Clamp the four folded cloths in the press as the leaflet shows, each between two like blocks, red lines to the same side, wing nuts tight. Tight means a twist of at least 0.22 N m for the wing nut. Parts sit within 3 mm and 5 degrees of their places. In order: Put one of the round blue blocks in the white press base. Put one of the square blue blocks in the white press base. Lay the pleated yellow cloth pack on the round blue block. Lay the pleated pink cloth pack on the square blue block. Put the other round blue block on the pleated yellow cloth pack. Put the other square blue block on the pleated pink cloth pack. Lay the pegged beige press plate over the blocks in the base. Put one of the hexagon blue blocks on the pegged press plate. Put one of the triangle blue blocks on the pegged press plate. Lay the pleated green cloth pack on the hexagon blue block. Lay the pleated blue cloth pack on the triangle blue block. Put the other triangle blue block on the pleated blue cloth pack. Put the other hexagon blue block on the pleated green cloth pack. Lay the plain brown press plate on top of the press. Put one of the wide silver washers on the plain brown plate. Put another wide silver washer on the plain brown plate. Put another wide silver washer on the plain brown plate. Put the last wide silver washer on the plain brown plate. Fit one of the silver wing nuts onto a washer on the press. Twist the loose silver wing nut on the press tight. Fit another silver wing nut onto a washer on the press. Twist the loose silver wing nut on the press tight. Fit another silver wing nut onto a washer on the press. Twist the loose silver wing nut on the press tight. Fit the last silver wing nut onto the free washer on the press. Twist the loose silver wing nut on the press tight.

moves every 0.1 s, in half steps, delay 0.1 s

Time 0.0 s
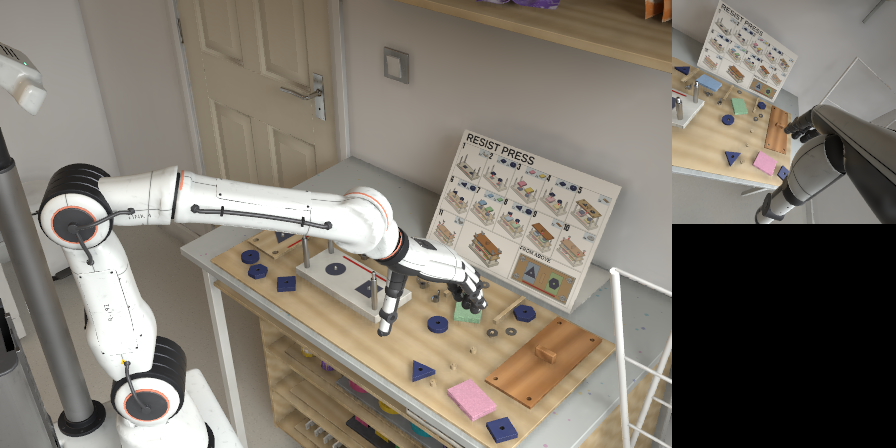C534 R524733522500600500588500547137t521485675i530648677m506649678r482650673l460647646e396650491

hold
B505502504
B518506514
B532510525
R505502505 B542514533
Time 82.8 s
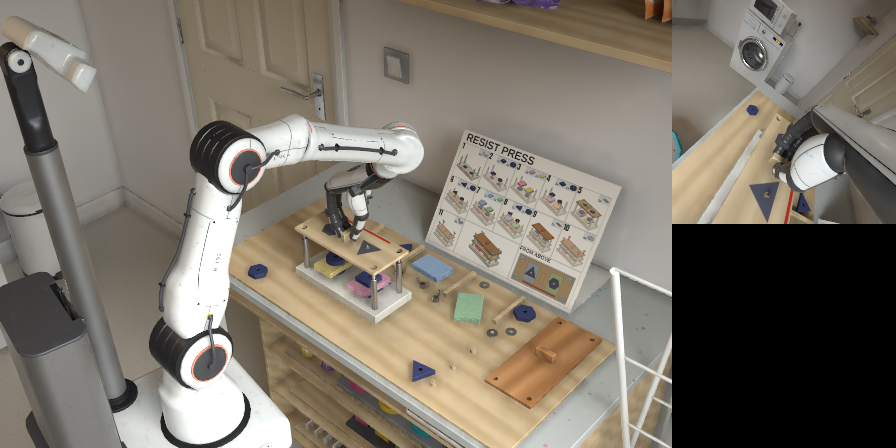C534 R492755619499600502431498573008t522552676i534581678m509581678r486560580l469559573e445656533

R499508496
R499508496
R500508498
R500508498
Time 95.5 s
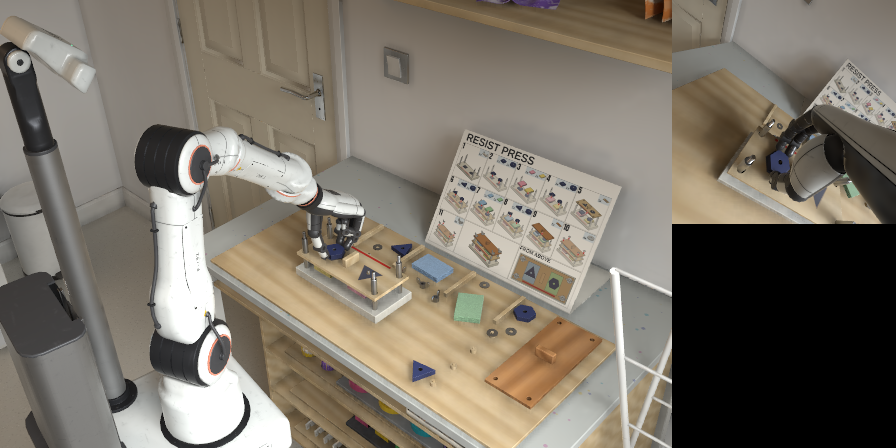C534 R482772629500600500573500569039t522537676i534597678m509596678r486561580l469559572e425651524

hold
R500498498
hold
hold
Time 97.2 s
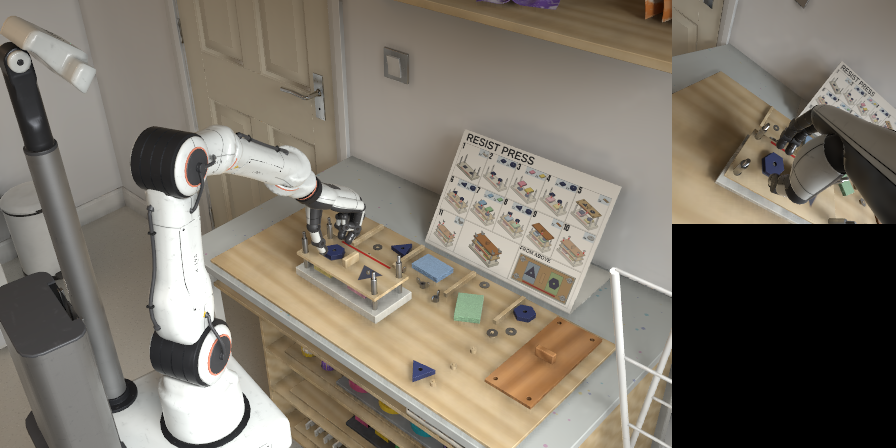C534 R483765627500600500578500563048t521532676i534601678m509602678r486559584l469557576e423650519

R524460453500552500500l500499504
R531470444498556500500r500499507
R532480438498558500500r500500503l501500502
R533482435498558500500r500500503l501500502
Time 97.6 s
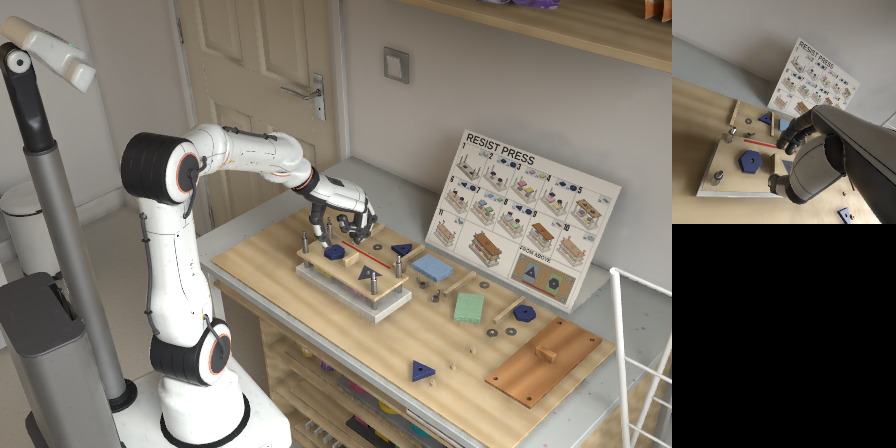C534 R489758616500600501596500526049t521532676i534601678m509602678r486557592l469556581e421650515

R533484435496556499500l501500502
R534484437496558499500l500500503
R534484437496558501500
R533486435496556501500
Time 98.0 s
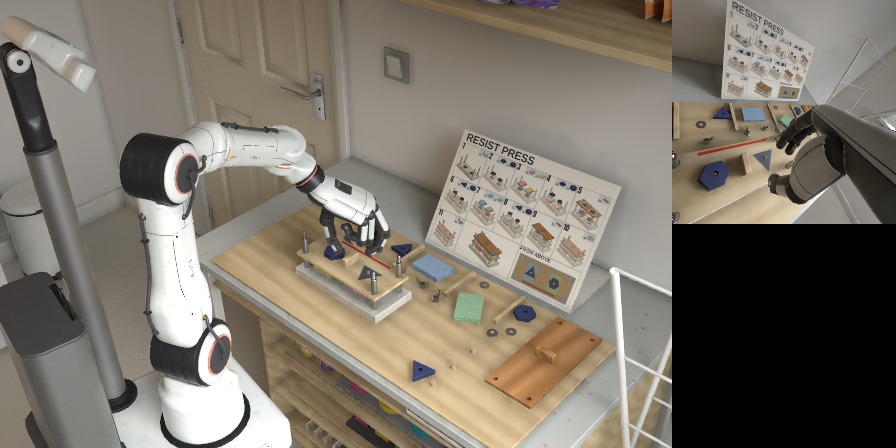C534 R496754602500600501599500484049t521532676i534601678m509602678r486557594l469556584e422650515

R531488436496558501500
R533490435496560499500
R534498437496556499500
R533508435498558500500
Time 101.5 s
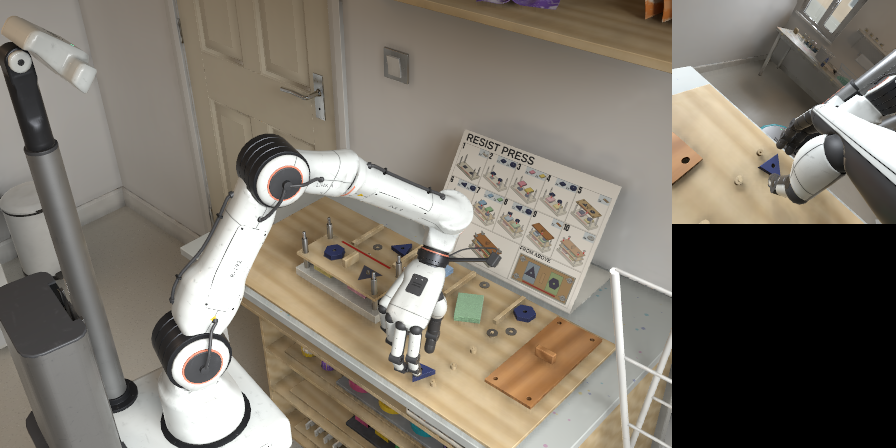C534 R525782545500600500440500420049t521532676i534601678m509602678r486557594l469556584e462664534

R500532498
R500534498
R498526498
R498514498
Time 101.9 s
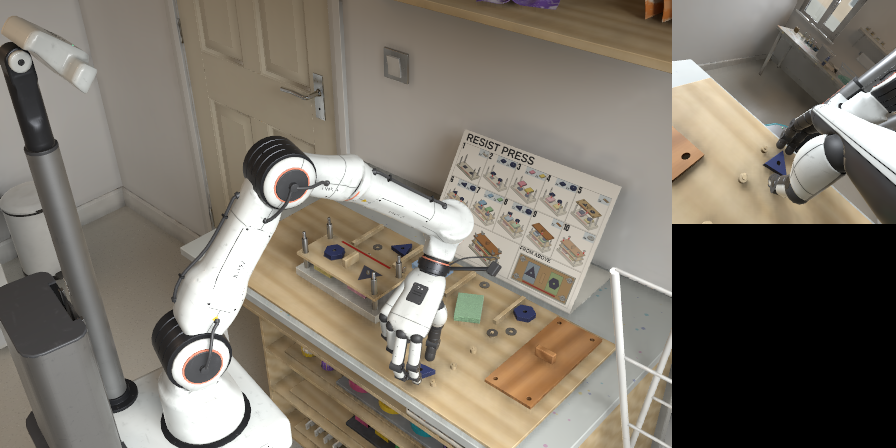C534 R525789545500600500440500420049t521532676i534601678m509602678r486557594l469556584e465666535

hold
Rt500499500
hold
Rt500502500i500497500m500497500
Rt500508500i500491500m500491500
Rt500511500i500488500m500488500
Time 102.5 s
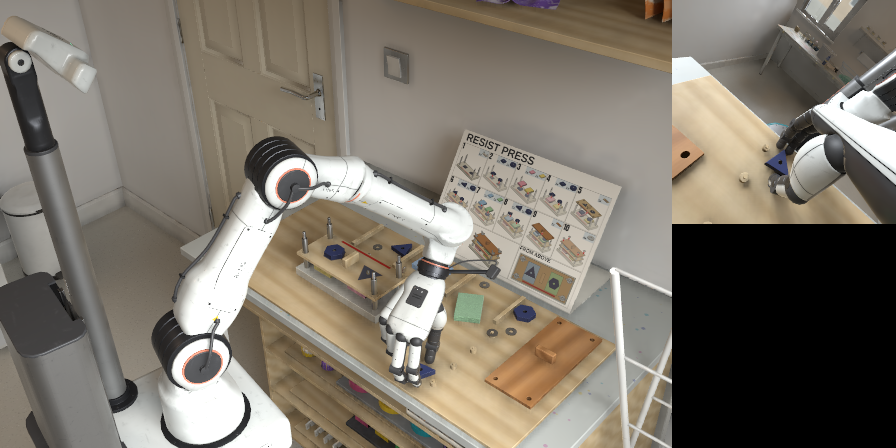C534 R525789544500600500440500420039t521536676i534597678m509596678r486557594l469556584e465666535

Rt500502500i500497500m500499500
Rt500505499i499496499m500498499r500500499l501500499
Rt501509498i499495498m500496498r500500496l501501496
Rt501514497i499492498m500492498
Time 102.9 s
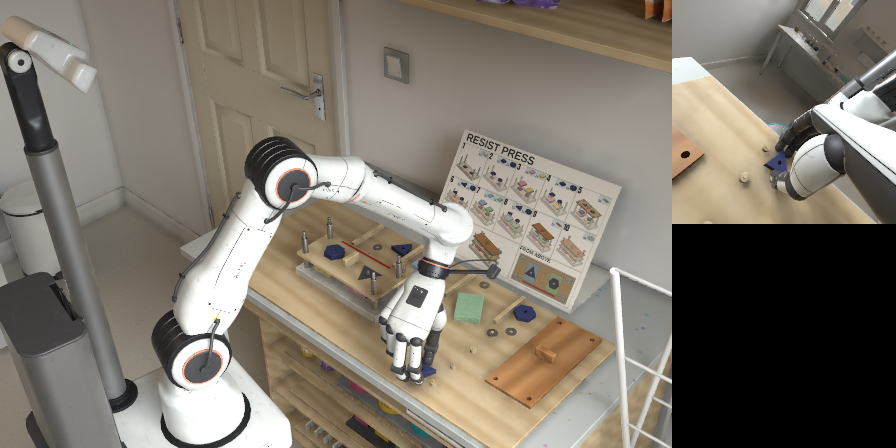C534 R525789545500600500440500420031t521541676i534592678m509593677r486557592l470556583e465666535

Rr500500496l501501496
Rr500500496l501501497
Ri499494499m500494498r500500496l501501497
Rr500501496l500501497
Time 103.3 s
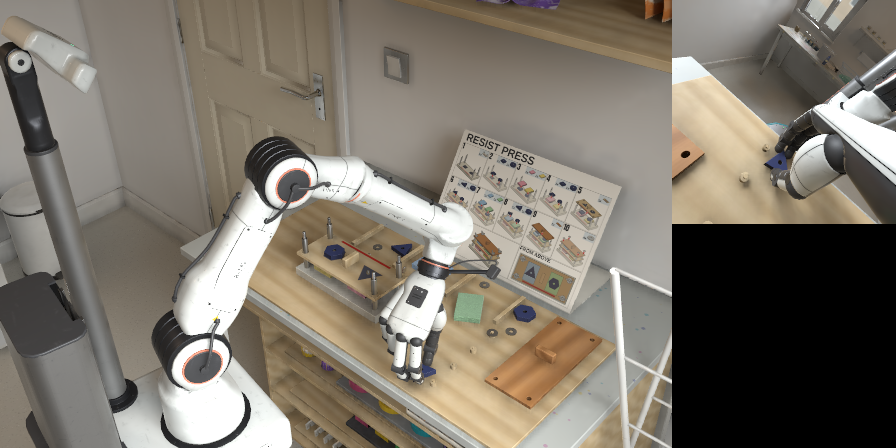C534 R525789545500600500440500420028t522542676i534591678m509591677r486557587l470557578e465666535

R498496498r500501496l500500497
R498480498r500501496l500501497
R496460503
R491438520500502500500t501512497r499501497l500501497
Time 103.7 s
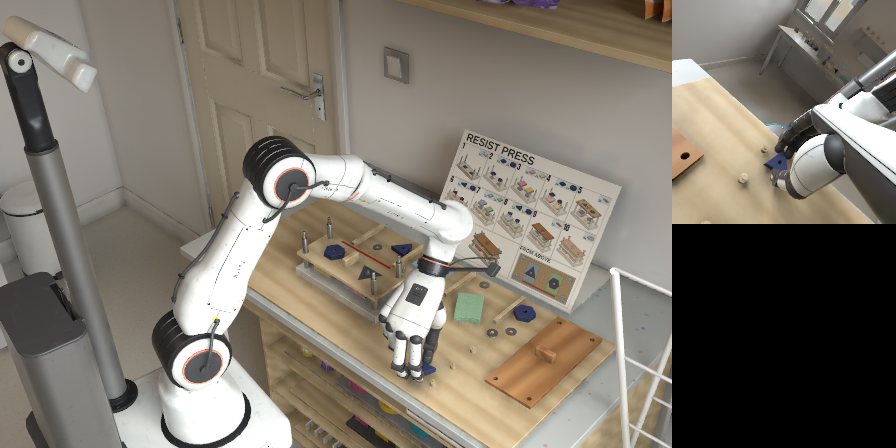C534 R525785545500600500440500420028t522542676i534591678m509591677r486558582l470559574e463664535

R483426542500506500500
R474428563500506500500
R469440578500506500500r500502499
R466448585498506500500
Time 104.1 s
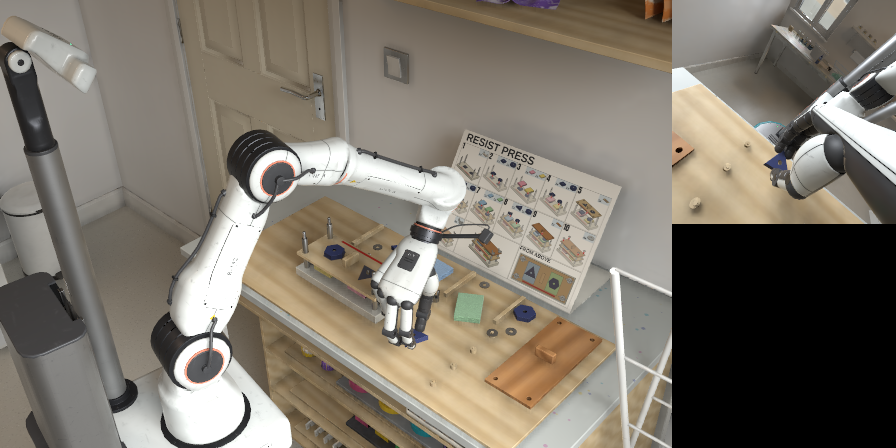C534 R520770558501600500437501422028t522542676i534591678m509591677r486559580l469559572e458662536

R464450587500508502500
R464450587500508502500
R466450587500506502500
R464452587502506502500
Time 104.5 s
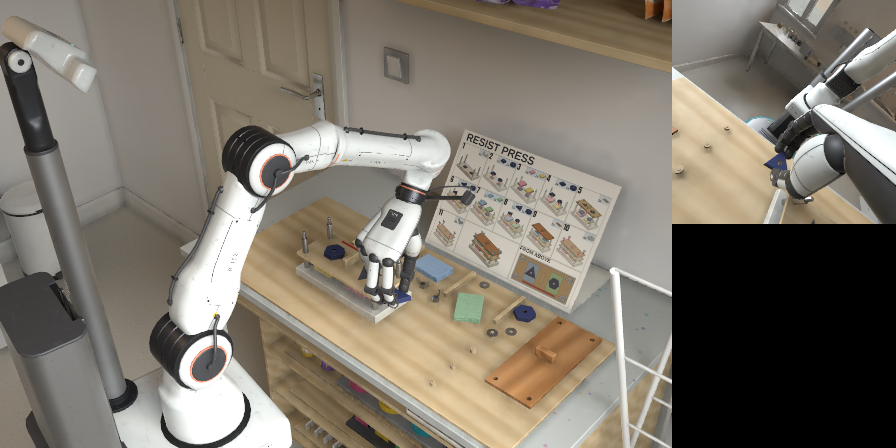C534 R513759577501600499433500426028t522542676i534591678m509591677r486560580l469559572e456663542

R464456587502506500500
R463464590502506500500
R462478594502506502500
R465510589502508502500
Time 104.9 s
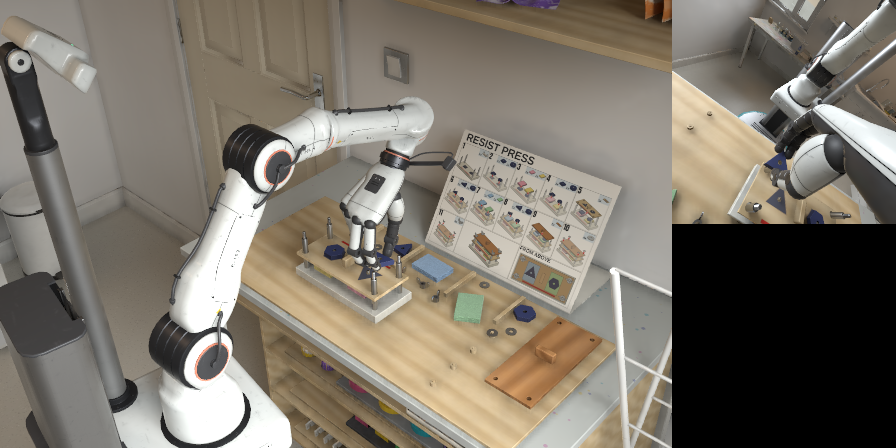C534 R505751597501600499430500429028t522542676i534591678m509591677r486560580l469559572e455667550

R471540576502506500500
R480560548502506500500
R491564520
R498554502
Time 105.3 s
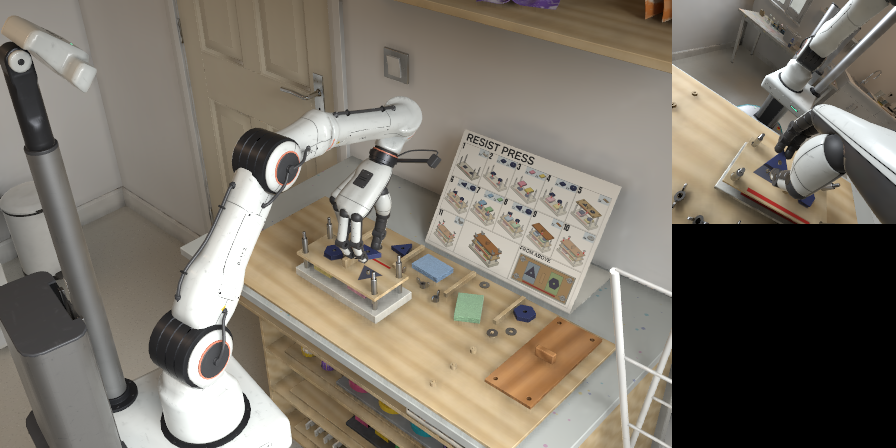C534 R501764608501600498427499432028t522542676i534591678m509591677r486561580l469559572e458673558

R500534498
R499516496
hold
hold
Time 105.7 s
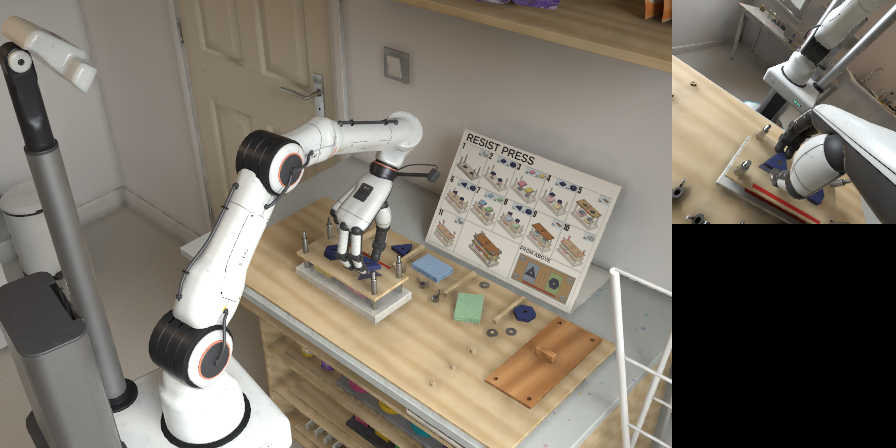C534 R501767608501600500427500432028t522542676i534591678m509591677r486561580l469559572e458674559

hold
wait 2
R501498496
hold
hold
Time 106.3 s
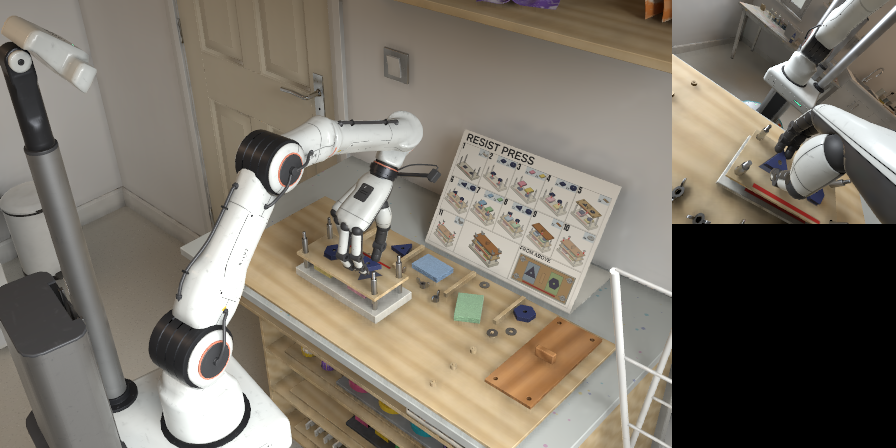C534 R501767608500600500427500432028t522542676i534591678m509591677r486561580l469559572e458674559

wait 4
R500500498
R498504498
R497508496
R497508496
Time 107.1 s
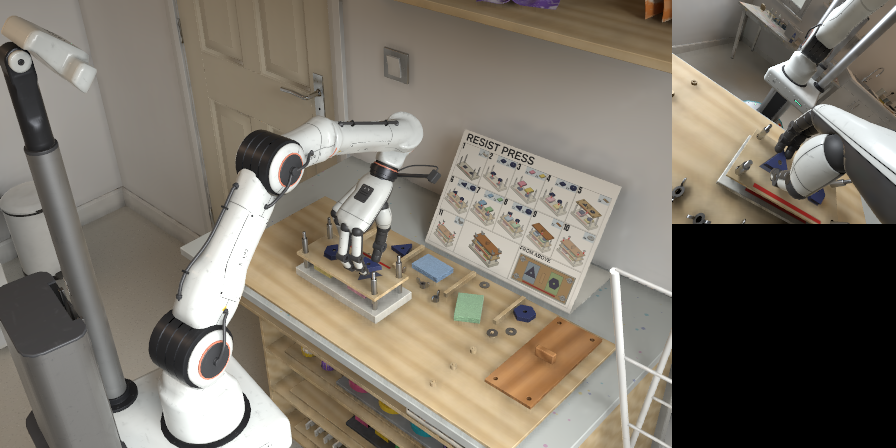C534 R501769608501600500427500432028t522542676i534591678m509591677r486561580l469559572e458674559

R498508498
R500508498t500512497i499494498r499501499
R499508496
R499506496
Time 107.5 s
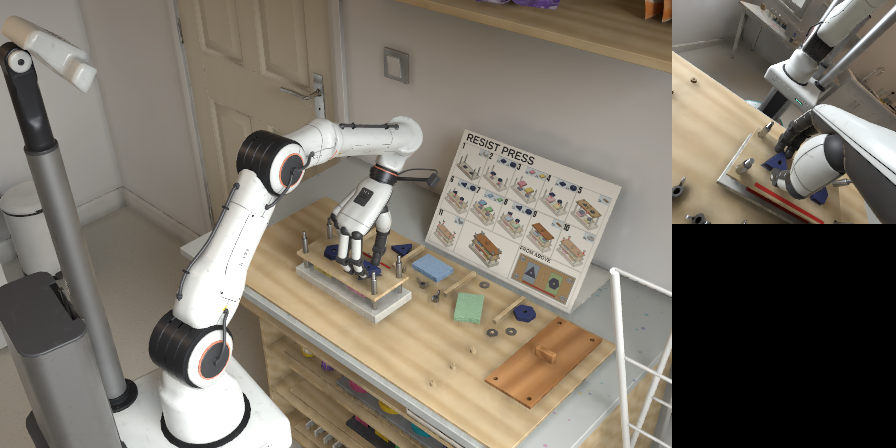C534 R501771608500600500427500432028t521542676i534591678m509591677r485561580l469559572e459674559

R500506498
R500508498
R500506498
R500498498
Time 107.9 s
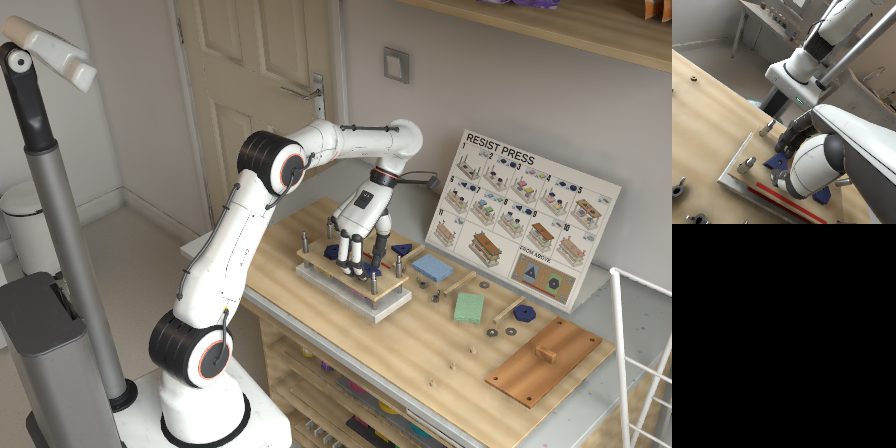C534 R501772608501600500427500432028t521542676i534591677m509591677r485561580l469559572e459675559

hold
hold
hold
hold
hold
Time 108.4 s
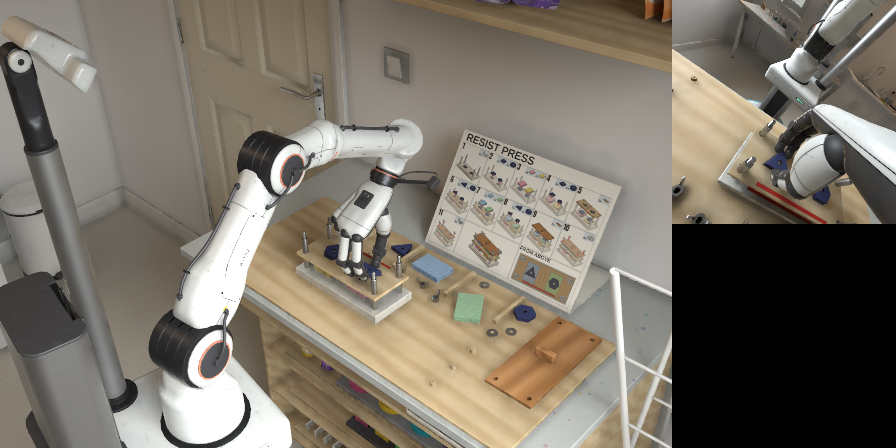C534 R501772608501600500427500432029t521541676i534591678m509591678r485561579l469559572e459675559

Rt501509498i499496499m500496499
Rt500503500i500499500m500499500
R500496498t500499500i500501500m500501500
Rt500499500i500501500m500501500
Rt500498500i500502500m500502500
R499494496t500498500i500502500m500502500
R499476496t500494500i500506500m500507500r500499502l500499502
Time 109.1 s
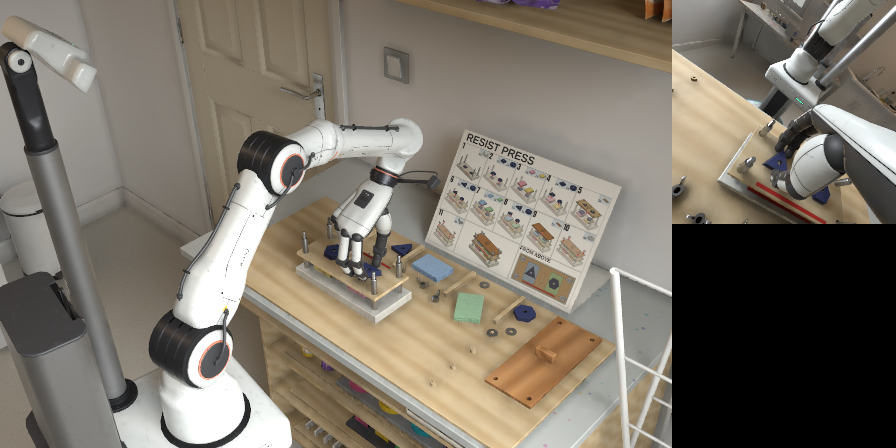C534 R501771608500600500427500432033t521539676i535594678m509593678r485561580l469559572e459675559

R501452496t500489500i499512500m500513500r500500505
R507422495500494500500t500485500i499516500m500516500r500498505l501497507
R521406492500486500500t500483500i499517500m500516500r501495506l501498505
R558426482500478500500t500482500i500517500m500516500r500497506l501497505
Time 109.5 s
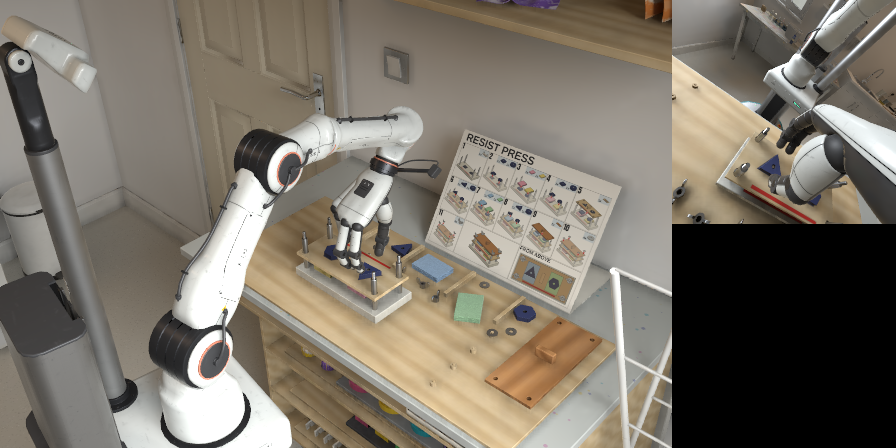C534 R503756608501600501431501428067t521523676i534611678m509611678r486558586l469556578e457672557

R594470471498474500500t501484500i500514500m500514500r500498505l501498504
R610518469498474500500
R608548469498474498500r500500503l501500502
R606562467498474498500t500499500l501501502
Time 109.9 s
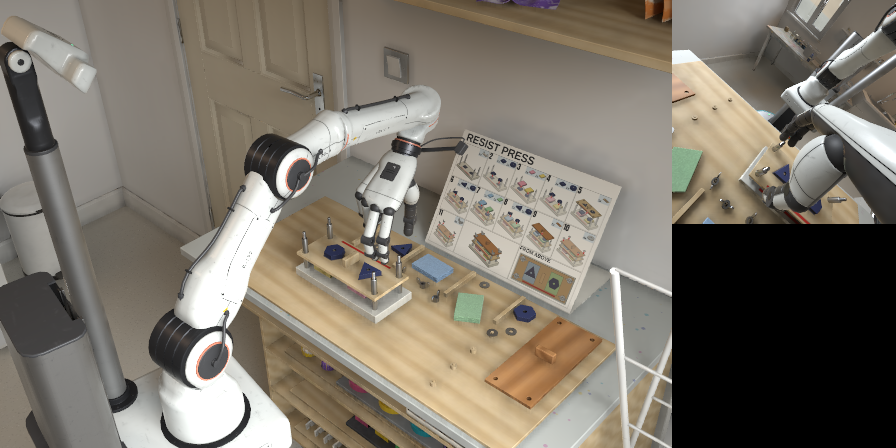C534 R525757602499600501446500416096t522508676i534625678m509625678r486556591l470554582e466680559

R604566468500472498500r500501502
R602566468499472496500r500501502l500501502
R598564471501474496500
R587558475501476496500
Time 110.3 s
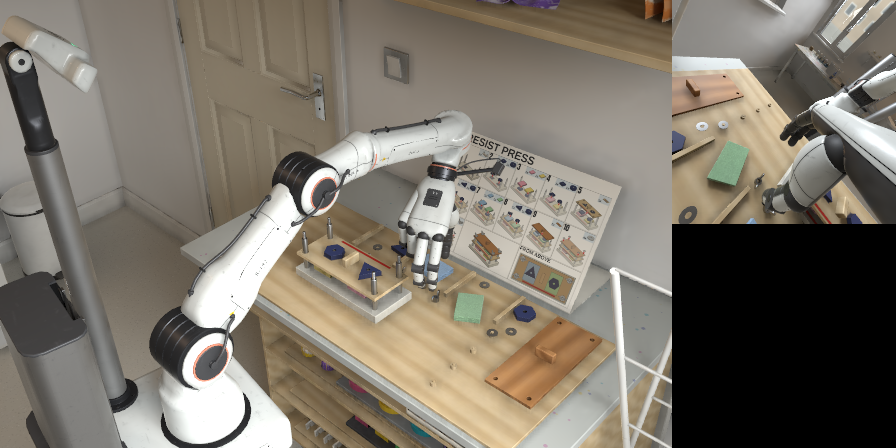C534 R544769596499600499461499408096t521508676i534625678m509625678r486557593l470555584e477692561

R570552480501480496500
R541540489501486496500
R519530493
R508516497
